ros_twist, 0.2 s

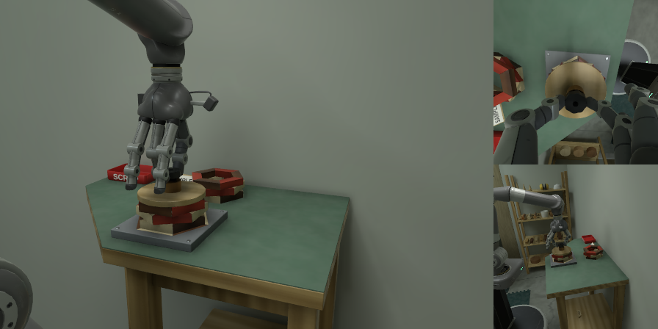R 475 140 130, 0 0 -100, -94 -34 0, 34, tips 0 -30 176, 30 95 176, 0 27 178, -30 94 176. Camera -18 -447 336, 76 60 -25, 62 -78 1

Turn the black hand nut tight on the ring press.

twist: {linear: {x: 0.002, y: 0.002, z: 0.000}, angular: {x: 0.00, y: 0.00, z: 0.85}}
gripper: {position: 0.017}
thumb: {thumb_x: 0.000, thumb_y: 0.000, thumb_z: 0.000}
index: {index_x: 0.000, index_y: 0.000, index_z: 0.000}
middle: {middle_x: 0.000, middle_y: 0.000, middle_z: 0.000}
ring: {ring_x: 0.000, ring_y: 0.000, ring_z: 0.000}
